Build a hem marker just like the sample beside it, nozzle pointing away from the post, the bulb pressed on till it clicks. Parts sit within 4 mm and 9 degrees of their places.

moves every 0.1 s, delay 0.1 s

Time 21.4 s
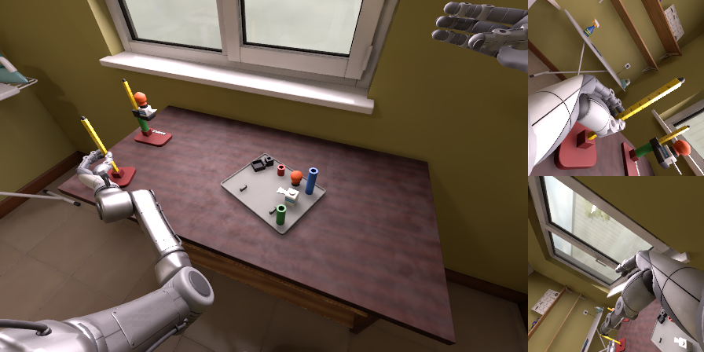C545 R571520344403492521521502598104t509490633i525612635m507613635r489613631e649580252 L367624395495499600600501505013t516466634i526437636m507437635r489453560e456635288

Lm500493500r500501506
Lt500502500r500501506
Lr500501506
Li499499500r500502505
Lr500502504e497501500
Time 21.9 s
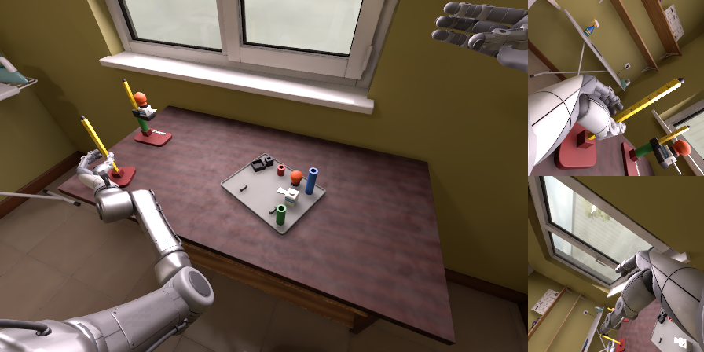C545 R571520344403492521521502598104t509490633i525612635m507613635r489613631e649580252 L367624395495499600600501505024t515470634i526429636m507430635r489455569e456635288

L499499499
hold
hold
hold
hold
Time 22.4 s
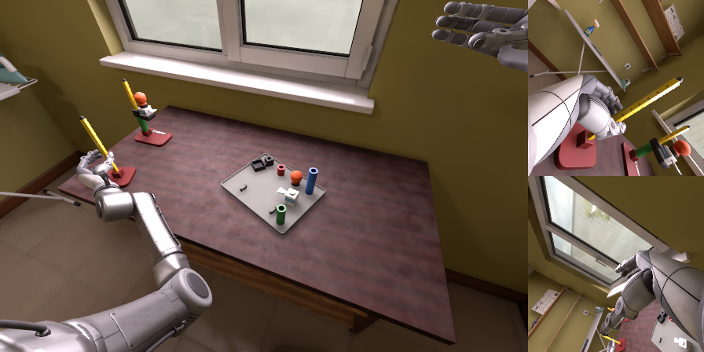C545 R571520344403492521521502598104t509490633i525612635m507613635r489613631e649580252 L367624395495499600600501505024t515470634i525429636m507430635r489457571e455635287

L499491488t500501500i500499500m500498500
L501483477t499505500i500495500m500495500e476521463
L510479467499503500500t499508500i500492500m500491500e458529439
L522481466497506500500t499509500i500491500m500491500e452525431
L537491472495510500500e461517438
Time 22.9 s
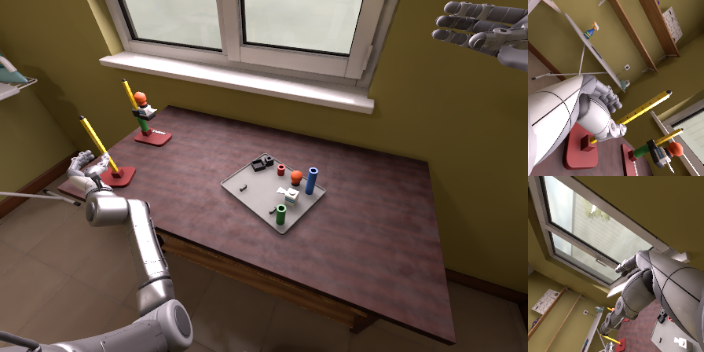C545 R571520344403492521521502598104t509490633i525612635m507613635r489613631e650580252 L371617384498501600600501502039t514477634i525422636m507421635r489457571e442645266

L548500480493513500500e470510449
L552504485492514500500e465505454
L552504486492515501500e452499457
L551505485492515502500e452495463
L550506485492515502500e464494472
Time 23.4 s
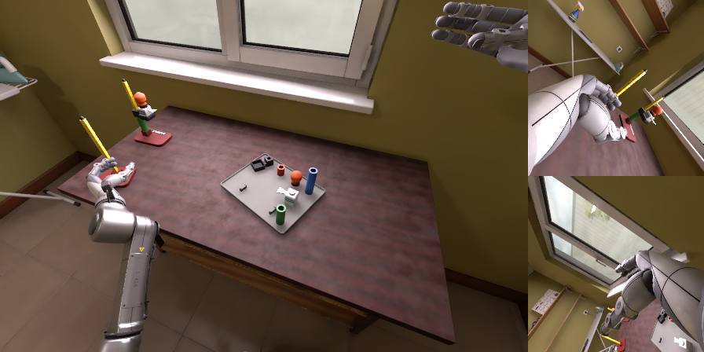C545 R571520344403492521521502598104t509490633i525612635m507613635r489613631e649580252 L398619376520514597598501480045t514480634i525419636m507419635r489457571e424647243

L551505485493514502500e476495480
L551504486493514502500
L551504486493514503500
L551504486492515503500e484495493
L551503486493515503500e483495497
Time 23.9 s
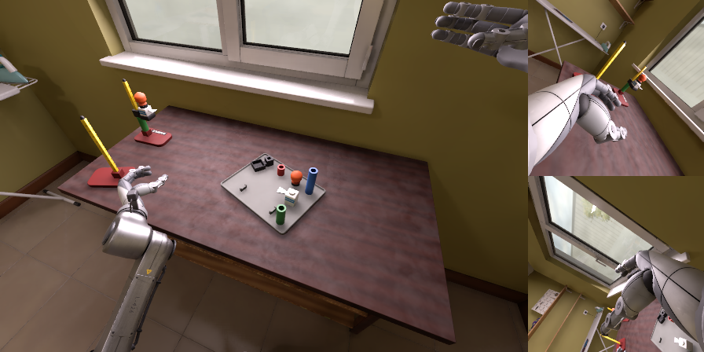C545 R571520344403492521521502598104t509490633i525612635m507613635r489613631e649580252 L425622368540527587591500458045t514480634i525419636m507419635r489457571e416645235

L551503486493515504500e485495501
L551504487493514504500e489497504
L552504487493514505500e491497508
L551504487494514505500e494498511
L551503487494514505500e496499514
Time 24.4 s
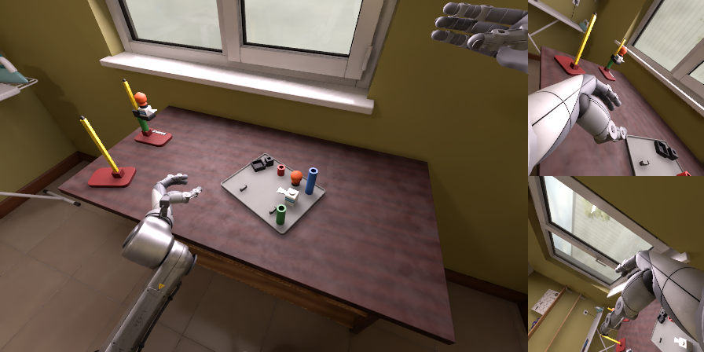C545 R571520344403492521521502598104t509490633i525612635m507613635r489613631e649580252 L452625361556541572579501438045t514480634i525419636m507419635r489457571e412644237

L551503487494514505500e499500517
L552504487494515505500e501501520
L552504487495515505500e504501522
L552503487495514506500e507501524
L551503487495514506500e511501526
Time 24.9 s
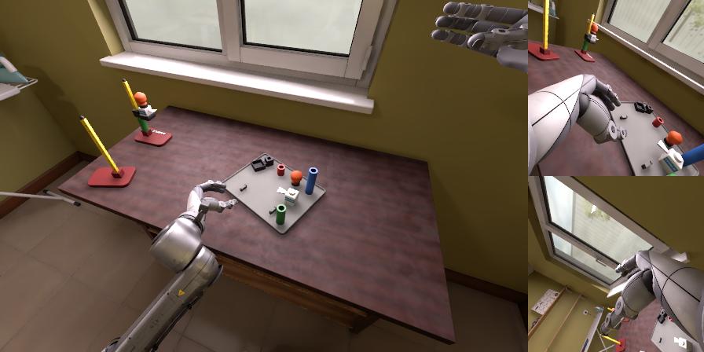C545 R571520344403492521521502598104t509490633i525612635m507613635r489613631e649580252 L479628354567552553562500421045t514480634i525419636m507419635r489457571e415645246

L551503487495514506500e513501527
L547503488496513506500e514500525
L541502490497511505500e514499523
L532502491498509504500e512500518
L523501493498507503500e509500514
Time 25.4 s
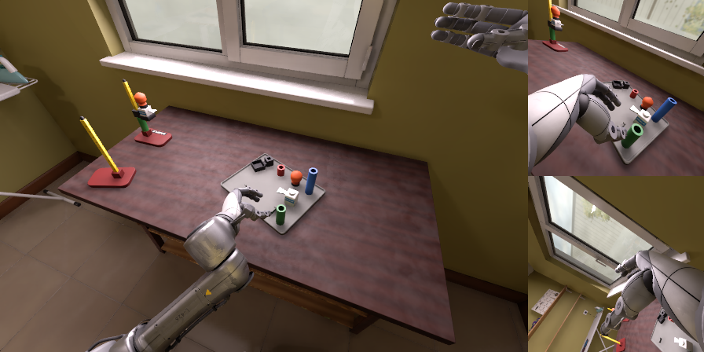C545 R571520344403492521521502598104t509490633i525612635m507613635r489613631e649580252 L502630347570562535545500411045t514480634i525419636m507419635r489457571e422645256

L512500496e505500509
hold
hold
hold
hold
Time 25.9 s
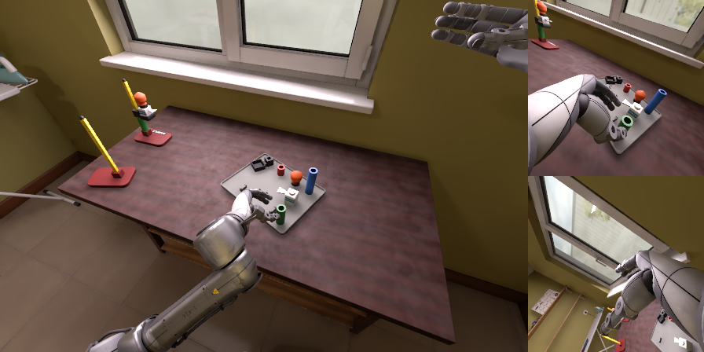C545 R571520344403492521521502598104t509490633i525612635m507613635r489613631e649580252 L505630347570563532542500409045t514480634i525419636m507419635r489457571e423645258

L503506502
L508513505
L511517505
L511517505
L510516504
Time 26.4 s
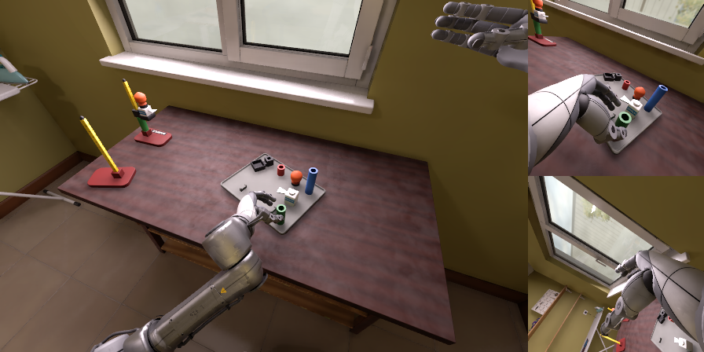C545 R571520344403492521521502598104t509490633i525612635m507613635r489613631e649580252 L510637349570564532542500409045t514480634i525419636m507419635r489457571e426646257

L508513503
L504508501
L501502500
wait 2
Lt501494500i500504500m500504500
Lt501492500i500505500m500505500
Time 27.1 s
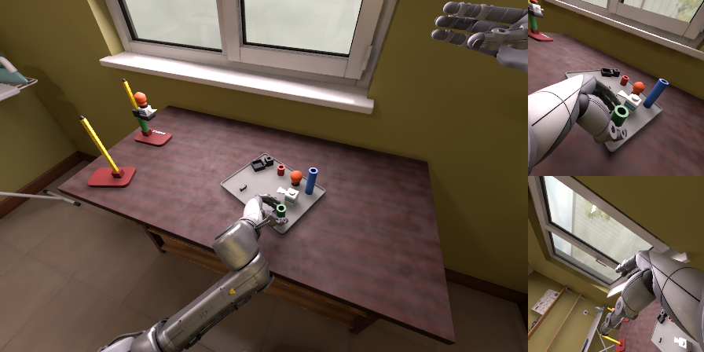C545 R571520344403492521521502598104t509490633i525612635m507613635r489613631e649580252 L512640350570563532542500409045t514480634i525419636m507419635r489457571e428646257

Li500506500m500505500
Lt501495500i500506500m500505500
Lt501495500i500506500m500505500
Li500506500m500505500
Lt501496500i500506500m500506500
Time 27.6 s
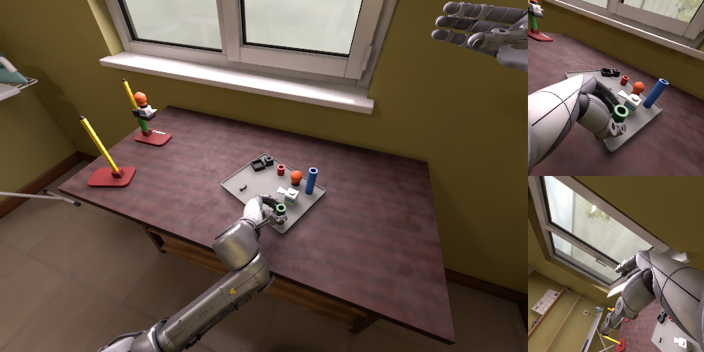C545 R571520344403492521521502598104t509490633i525612635m507613635r489613631e649580252 L512640350570563532542500409026t515470635i525428636m507427636r489457571e428646257

Lt500500499i500506500m500506500
Lt500497499i500502499m500501499
Lt501491498i500502499m499502499r500500499
Lt502485497i499503499m499502498r500500497
Lt501486497i499504499m499504498
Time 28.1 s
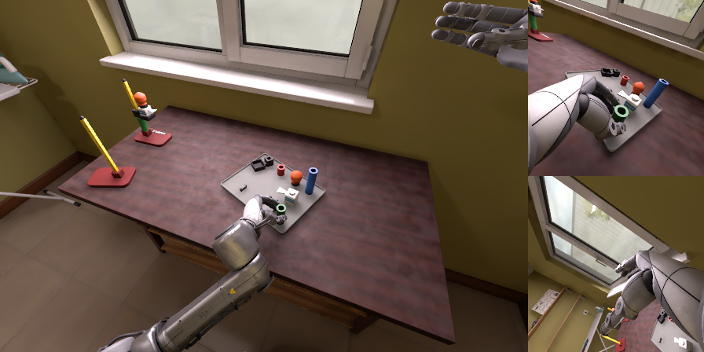C545 R571520344403492521521502598104t509490633i525612635m507613635r489613631e649580252 L512640350570563532542500409023t515469634i526431636m507429636r489457570e428646257

Lt501488497i499507498m500506498r500500497
Lt501489497m500507498r500500497
Lt501489497r500500497
Lt501488497r500500497
Lt501488497r500499497
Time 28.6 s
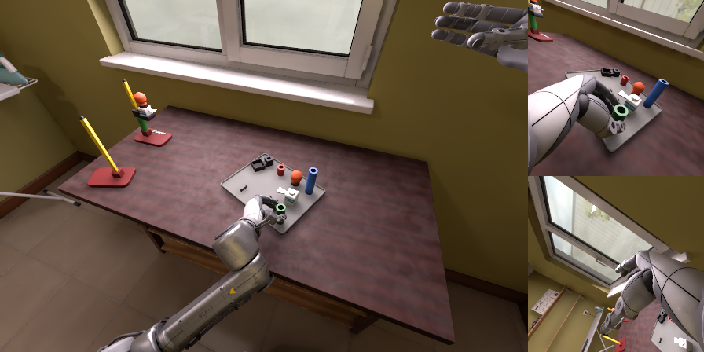C545 R571520344403492521521502598104t509490633i525612635m507613635r489613631e649580252 L512640350570563532542500409021t515468634i526431636m507430635r489457565e428646257

L499492499t501488497r500499497e499498507
L499479499t501488497r500499497e501497513
L491468502501498500500t501488497r500499498e503497516
L478464506500494500500t501488497e502497515
L465466510500490500500t501488497r500498499e498497513
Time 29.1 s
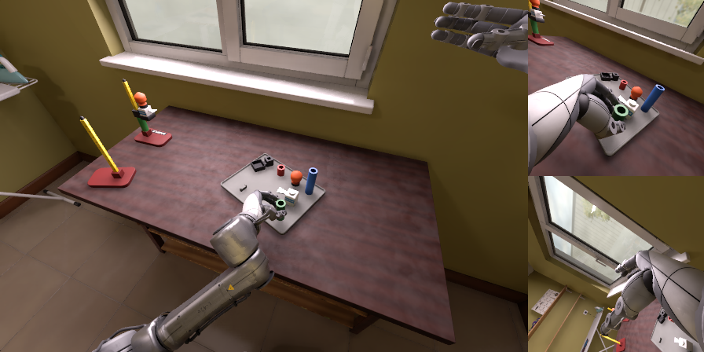C545 R571520344403492521521502598104t509490633i525612635m507613635r489613631e649580252 L510632351570563534544500410021t515468634i526431636m507430635r489455561e428645262

L456471512500488500500t501488497e495497510
L451477513500487500500t501488497e493498507
L450479514500486500500t501488497e493497508
L450478515500486500500t501488497e493496510
L451478514500486501500t501488497e494495512
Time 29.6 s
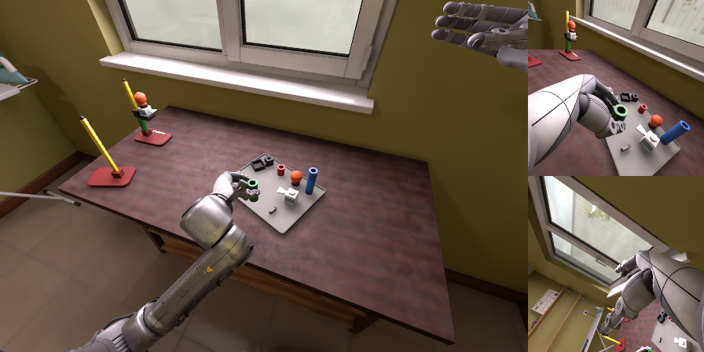C545 R571520344403492521521502598104t509490633i525612635m507613635r489613631e649580252 L487619358561563548562500421021t515468634i526431636m507430635r489453560e424643266

L451478514501486501500t500488497e493494514
L451479514501485500500t500488497e493494515
L450479515500485500500t500488497e493493517
L450478515500486500500t500488497e493491519
L450478515500486500500t500488497e491490520
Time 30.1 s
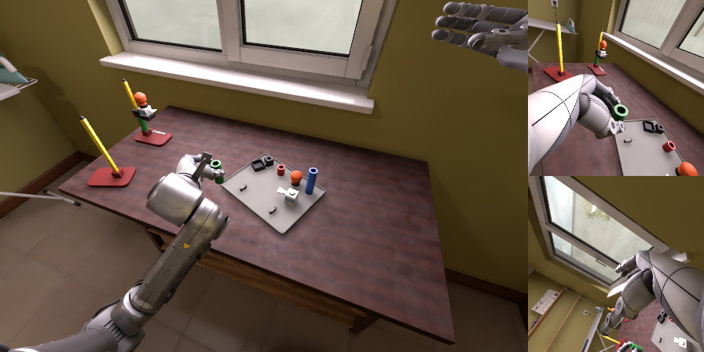C545 R571520344403492521521502598104t509490633i525612635m507613635r489613631e649580252 L462608366548563561579500439021t515468634i526431636m507430635r489453560e420640273

L451478515500486500500t500488497e491490521
L451479515500485501500t500488497e491488522
L451478514501485501500t500488497e490487522
L451478514501486501500t500488497m500505498e489486522
L450478515500486500500t500488497e488485522
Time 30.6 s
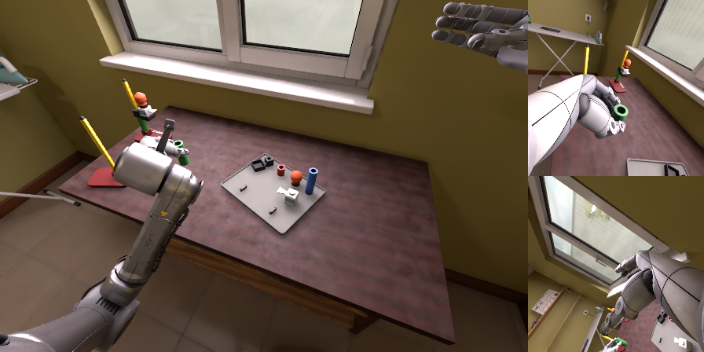C545 R571520344403492521521502598104t509490633i525612635m507613635r489613631e649580252 L437597374532563571591500459021t515468634i526431636m507430635r489453560e415634283

L450478515500485500500t500488497e488483523
L451479515500485500500t500488497e488482522
L452479515500486501500t500488497e487482521
L452478515500486501500t500488497e487480521
L451478515501486500500t500488497e487479520
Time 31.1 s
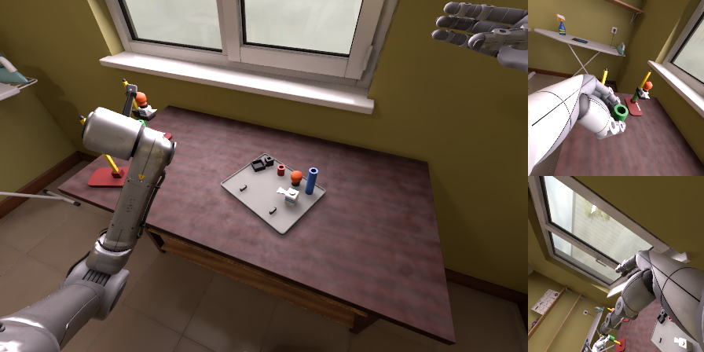C545 R571520344403492522521502598104t509490633i525612635m507613635r489613631e650580252 L412586382514564576598500482021t515468634i526431636m507430635r489453560e409625294

L451478515501486500500t500488497e487478520
L452479515500486500500t500488496e487477520
L452478515500486501500t500488496e487475520
L452478515501486501500t500488497e487475518
L452478515501486500500t500488497e487474518
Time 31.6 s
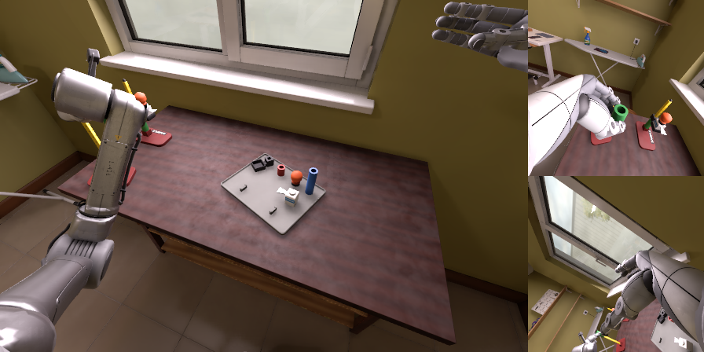C545 R571520344403492522521502598104t509490633i525612635m507613635r489613631e650580252 L387576391496564577600500506021t516468634i526431636m507430635r489453560e402613304

L454482514501486500500t500488497e489475516
L459489512500488501500t500488497
L471499508500491501500t500488497
L485509504t500488497
L496513501t500488497
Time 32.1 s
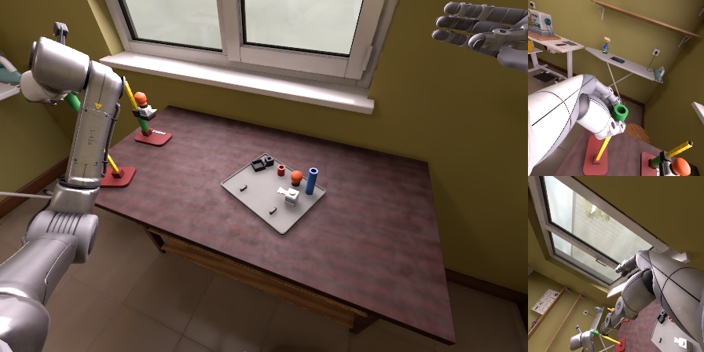C545 R571520343403492522521502598104t509490633i525612635m507613635r489613631e650580252 L367571397481564575597500525022t515468634i526431636m507430635r489453560e398606308

Lt500488497
Lt500488497
Lt500488497
Lt500488497
Lt500488497
Lt500488497
Lt500488497
L500500499t500488497
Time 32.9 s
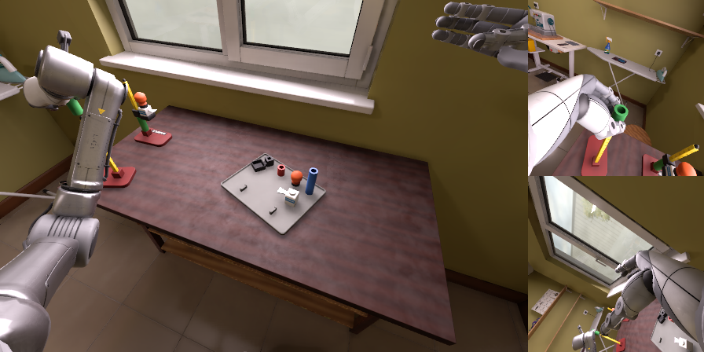C545 R571520344403492521521502598104t509490633i525612635m507613635r489613631e650580252 L367574397480563575597500526022t515468634i526431636m507430635r489453560e398607307

Lt500488497
Lt500488497
Lt500488497
Lt500488497
L500501498t500488497
L500504499t499488497
L500506499t499488497
L499507499t499488497
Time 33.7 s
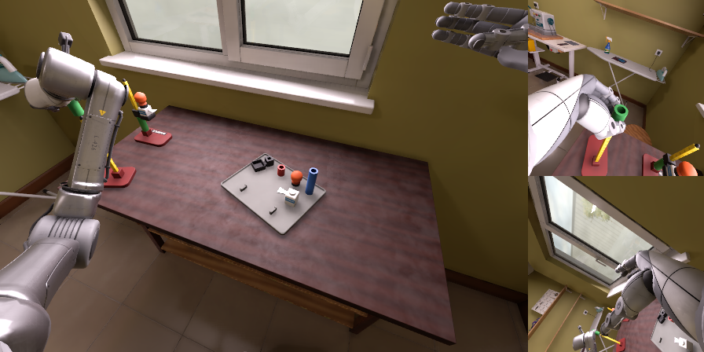C545 R571520344403492521521502598104t509490633i525612635m507613635r489613631e650580252 L367575397480563575597500526022t515468634i526431636m507430635r489453560e399608306

L499508499t499488497
L499508499t499488497
L500508498t499488497
L500508498t499488497
L500512499t499488497e499505495
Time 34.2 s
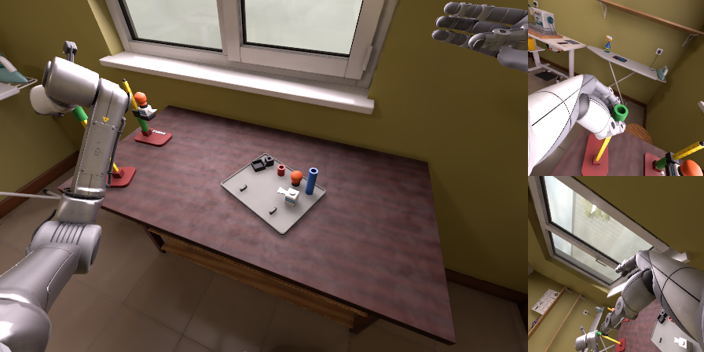C545 R571520344403492521521502598104t509490633i525612635m507613635r489613631e650580252 L367580397480563575597500526022t515468634i526431636m507430635r489453560e399611304

L500517499t499488497e499507493
L499524499t499488497e501511490
L499531499t499488497e504515487
L500538499t499488497e505517484
L500541499t499488497e505517483
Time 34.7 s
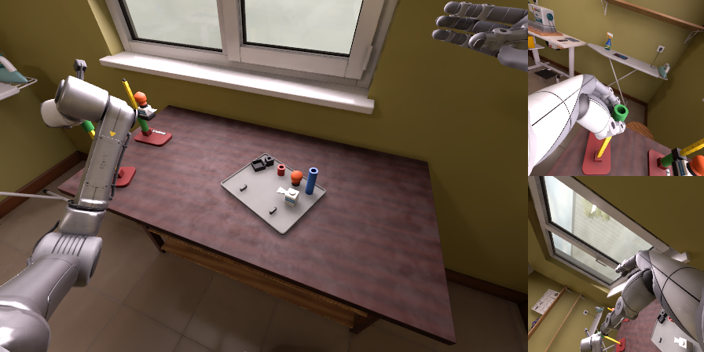C545 R571520344403492521521502598104t509490633i525612635m507613635r489613631e650580252 L367591397480563575597500526022t515468634i526431636m507430635r489453560e400617298

L500542499t499488497e505517483
L499542499t499488497e505516484
L499542498t499488497e505514484
L500542498t499488497e506513485
L500539499t499488497e505511487
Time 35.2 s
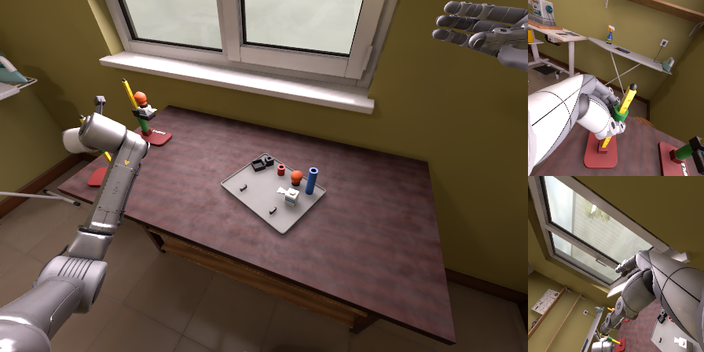C545 R571520344403492521521502598104t509490633i525612635m507613635r489613631e650580252 L367614397480564575597500526022t515468634i526431636m507430635r489453560e402625289

L500535499t499488497
L500529499t499488497
L500524499t499488497
L499518499t499488497
L499513499t499488497
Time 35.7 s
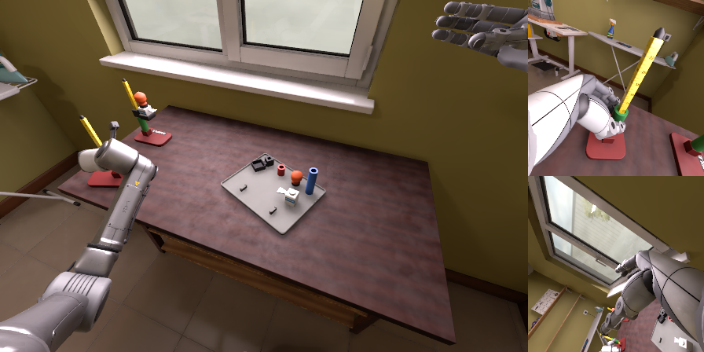C545 R571520344403492521521502598104t509490633i525612635m507613635r489613631e650580252 L367630398480563575597500526022t515468634i526431636m507430635r489453560e404629284

L499507498t499488497
L500502499t499488497
Lt499488497
Lt499488496
Lt499491498i499505499m500504499
Lt500497500i500502500m500501500
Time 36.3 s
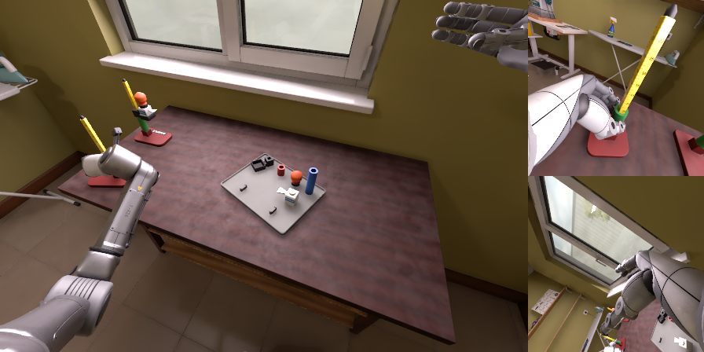C545 R571520344403492521521502598104t509490633i525612635m507613635r489613631e650580252 L367632398480563575597500526023t515469635i526431636m507429635r489453560e405630284

Lt500501500i500499500m500499500
hold
L499499500t500501500i500499500m500499500
Lt500501500i500499500m500499500
Lt500503500i500497500m500497500
Lt499506500i500493500m500494500r500501503
Lt499506500i500492500m500494500r500501506
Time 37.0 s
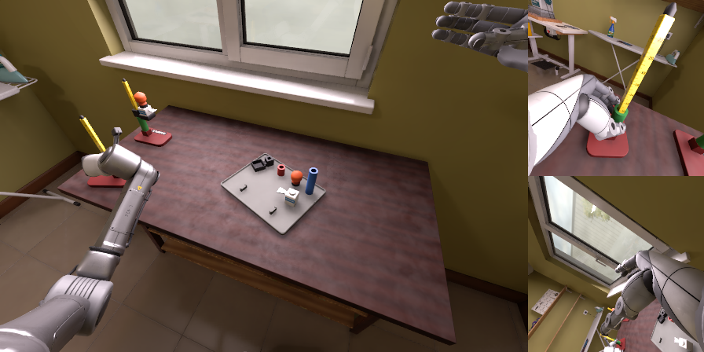C545 R571520344403492521521502598104t509490633i525612635m507613635r489613631e650580252 L367632398480563575597500526028t515472634i526428636m507427635r489453560e405630284

Lr500501506
Li500498500r500501506
Lr500502505
Lr500502504
hold
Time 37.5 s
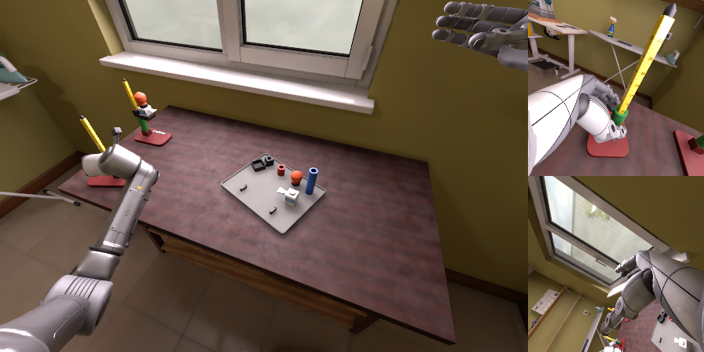C545 R571520344403492521521502598104t509490633i525612635m507613635r489613631e650580252 L367632398480563575597500526039t514477634i526421636m507422635r489456570e405630284

hold
hold
L503491488t500503500i500498500m500497500
L507483477i500497500e496504487
L518480468499503500500e497508481
L530482467499507500500e501510478
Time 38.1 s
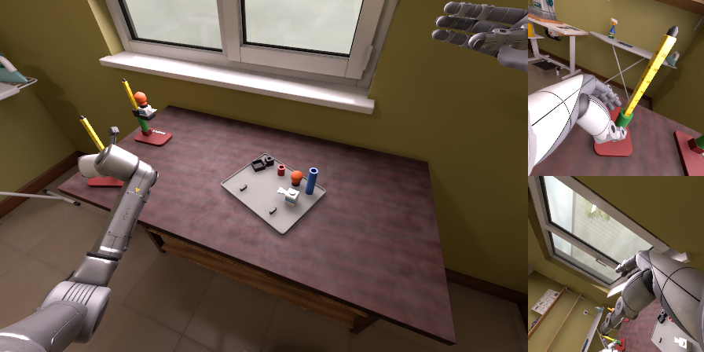C545 R571520344403492521521502598104t509490633i525612635m507613635r489613631e650580252 L370627390481564575597500524044t514479634i526419636m507419635r489457571e404632279

L542491473499511499500e506513478
L549498481498513499500e509511481
L553504487498515500500e510511484
L554505491498516500500e510509486
L554505495498516500500e510507491
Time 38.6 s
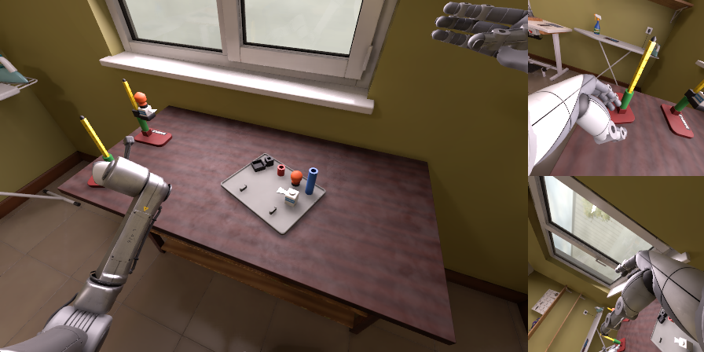C545 R571520344403492521521502598104t509490633i525612635m507613635r489613631e649580252 L395626381498566576600500502045t514480634i526419636m507419635r489457571e408638269

L554504500498517500500e510504497
L554505506498518500500e508503502
L553505510498518499500e508501506
L553504513498518499500e508499511
L552504516499518500500e508498514
